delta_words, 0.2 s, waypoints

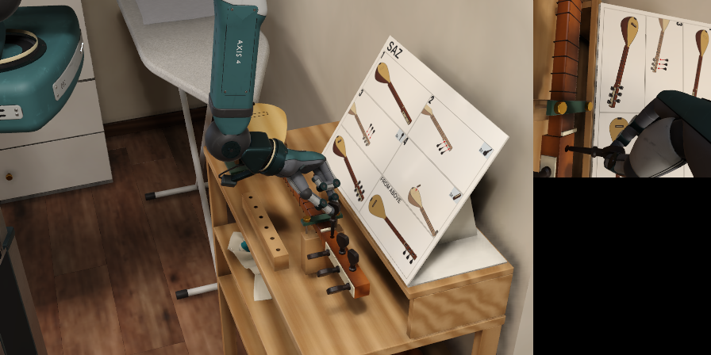R 93 789 1085, 55 74 -37, 63 -8 77, 0, tips 15 37 124, 17 55 126, 6 45 62. Base. Camera 1770, -2 56 83, 100 3 0

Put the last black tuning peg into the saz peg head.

R down 6 tipaway 0t503514495i502484494m500500500
